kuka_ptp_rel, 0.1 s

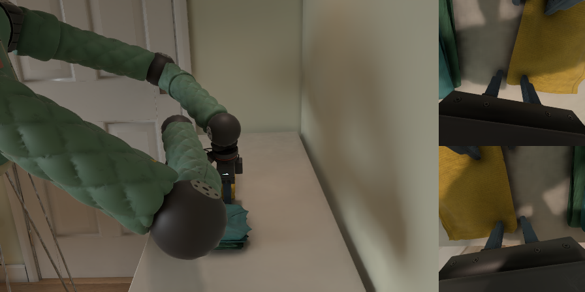R joints 58 23 -91 115 55 -80 103, 535 121 777, 3 17 -98, -19 -97 -18, 36. L joints 66 36 -93 109 61 -90 -114, 654 95 777, 3 17 -98, 19 97 18, 38. Torso joints 725. Base. Camera 493 -974 1314, 13 93 -34, 99 -15 -5

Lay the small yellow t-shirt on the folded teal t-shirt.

R: PTP_REL {A1 -0.07, A2 0.07, A3 0.03, A4 0.06, A5 -0.16, A6 0.18, A7 -0.02}
R: GRIP(32.5)
L: PTP_REL {A1 0.03, A2 -0.03, A3 -0.10, A4 0.02, A5 -0.16, A6 -0.16, A7 0.10}
L: GRIP(36.7)
